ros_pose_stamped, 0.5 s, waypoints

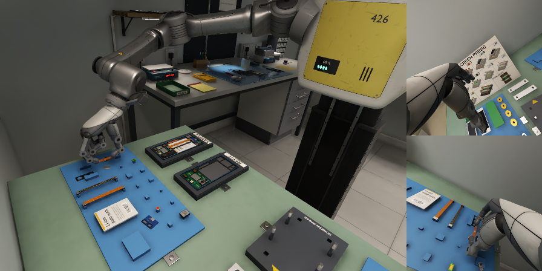R 699 -324 840, 2 19 -98, 100 -3 1, 19, tips 16 27 123, 17 76 124, 7 48 68, -11 46 61. L 589 305 1112, 0 0 -100, -100 0 0, 104, tips 9 10 133, 25 -112 135, 7 -113 135, -11 -113 131. Base. Camera 850 219 1229, -60 -63 -50, -75 65 7
right_pose: {position: {x: 0.6989, y: -0.3238, z: 0.8396}, orientation: {x: -0.714, y: -0.693, z: -0.073, w: 0.062}}
right_gripper: {position: 0.0187}
right_thumb: {thumb_x: 0.0158, thumb_y: 0.0270, thumb_z: 0.1225}
right_index: {index_x: 0.0173, index_y: 0.0755, index_z: 0.1237}
right_middle: {middle_x: 0.0066, middle_y: 0.0484, middle_z: 0.0681}
right_ring: {ring_x: -0.0108, ring_y: 0.0458, ring_z: 0.0607}
left_pose: {position: {x: 0.5889, y: 0.3053, z: 1.1119}, orientation: {x: 0.707, y: -0.707, z: -0.001, w: 0.001}}
left_gripper: {position: 0.1037}
left_thumb: {thumb_x: 0.0088, thumb_y: 0.0099, thumb_z: 0.1331}
left_index: {index_x: 0.0249, index_y: -0.1125, index_z: 0.1348}
left_middle: {middle_x: 0.0065, middle_y: -0.1126, middle_z: 0.1353}
left_ring: {ring_x: -0.0114, ring_y: -0.1132, ring_z: 0.1313}
base: {forward: 0.0000, left: 0.0000, turn_left: 0.000}

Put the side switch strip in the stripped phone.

right_pose: {position: {x: 0.5353, y: -0.2044, z: 0.8435}, orientation: {x: -0.714, y: -0.694, z: -0.071, w: 0.065}}
right_gripper: {position: 0.0038}
right_thumb: {thumb_x: 0.0158, thumb_y: 0.0339, thumb_z: 0.1213}
right_index: {index_x: 0.0183, index_y: 0.0694, index_z: 0.1213}
right_middle: {middle_x: 0.0066, middle_y: 0.0485, middle_z: 0.0679}
right_ring: {ring_x: -0.0108, ring_y: 0.0469, ring_z: 0.0596}
left_pose: {position: {x: 0.5891, y: 0.3055, z: 1.1117}, orientation: {x: 0.707, y: -0.707, z: 0.000, w: 0.001}}
base: {forward: 0.0000, left: -0.0002, turn_left: 0.000}
